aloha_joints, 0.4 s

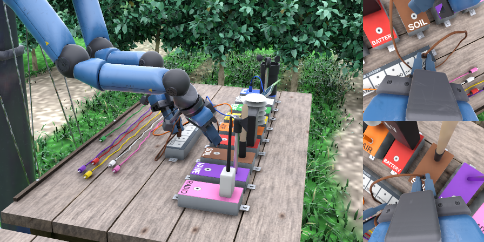R joints 5 33 59 28 -69 -53, 717 -169 85, 41 40 -82, 70 -72 -1, 12. L joints -34 21 78 0 -64 0, 588 -124 84, 48 -31 -82, -56 -83 -1, 12. Torso joints 736. Base. Camera 971 -1377 582, -27 90 -34, 96 29 1
[-0.593, 0.365, 1.361, -0.007, -1.119, 0.001, 0.13, 0.079, 0.576, 1.024, 0.482, -1.210, -0.930, 0.13, 0.736, 0.000, 0.000, 0.000]

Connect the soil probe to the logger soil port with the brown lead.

[-0.590, 0.367, 1.341, -0.005, -1.102, -0.001, 0.00, 0.077, 0.577, 1.001, 0.482, -1.192, -0.940, 0.00, 0.736, 0.000, 0.000, 0.000]
